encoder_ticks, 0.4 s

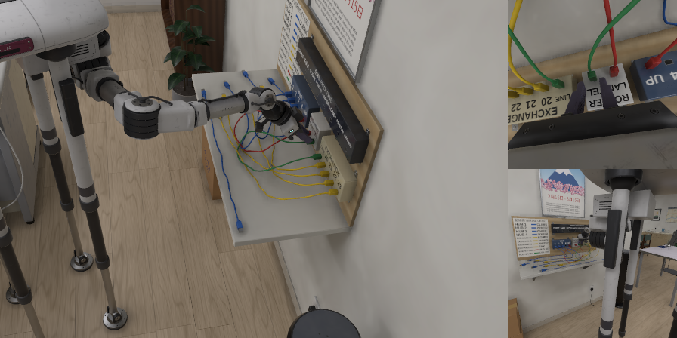R joints 97 101 -97 99 74 -41 37, 735 -448 934, 66 -28 -70, 39 92 1, 27. Torso joints 598. Base. Camera -211 -1331 1988, 47 55 -69, 81 -58 8
3152,3194,939,3177,2888,1582,2474,27,598,0,0,2048

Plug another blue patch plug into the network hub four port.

3252,3231,955,3294,2803,1529,2649,27,598,0,0,2048
